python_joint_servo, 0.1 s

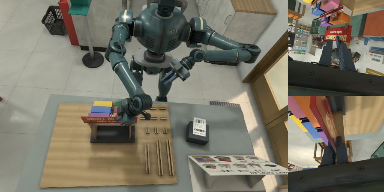R joints 105 5 -111 39 -91 108 -69, 607 -203 292, -5 -51 -86, 99 7 -10, 4. L joints 105 53 -92 136 -117 40 -132, 404 20 343, 50 -72 -49, 82 57 0, 16. Torso joints 493. Base. Camera 984 -133 1086, -54 5 -84, -3 100 9
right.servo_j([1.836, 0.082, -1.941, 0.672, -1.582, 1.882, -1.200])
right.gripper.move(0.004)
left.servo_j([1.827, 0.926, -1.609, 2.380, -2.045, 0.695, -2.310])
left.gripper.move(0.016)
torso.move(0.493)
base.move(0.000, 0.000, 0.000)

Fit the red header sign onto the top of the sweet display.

right.servo_j([1.846, 0.124, -1.934, 0.762, -1.584, 1.856, -1.135])
right.gripper.move(0.000)
left.servo_j([1.827, 0.925, -1.609, 2.380, -2.045, 0.695, -2.309])
